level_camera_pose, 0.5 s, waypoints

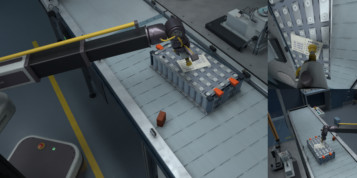R 156 744 774, 33 94 1, -74 27 -62, 40. Camera 879, -8 75 66, 99 10 0
R539686444533594501426527438040

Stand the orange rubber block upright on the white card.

R521685417556583502435545439040
